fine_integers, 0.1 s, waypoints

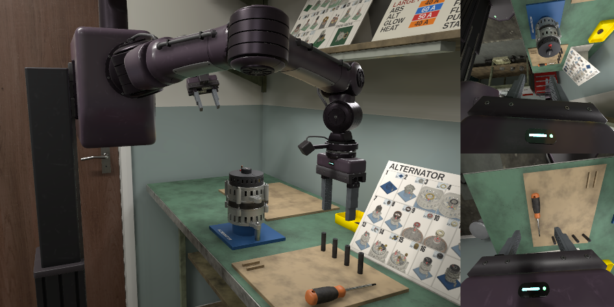R 465 -390 223, 0 0 -100, 1 100 0, 70. L 400 234 426, 0 -67 -74, 98 -14 13, 50. Base. Camera -93 -1052 494, 40 90 -17, 91 -41 0
46515,-39048,22308,-120,-31405,4,7034,40019,23442,42562,19331,15930,-6122,5046,0,0,0

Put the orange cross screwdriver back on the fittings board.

done
